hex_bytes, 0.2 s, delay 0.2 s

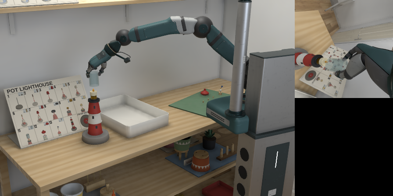R -255 493 1723, -31 83 46, -82 2 -57, 28, tips 15 17 124, 15 75 125, 6 45 63. Base. Camera 833, 0 33 94, 100 0 0

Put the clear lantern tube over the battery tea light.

88C8008CC800800800E00800800800800800800800800800800800800
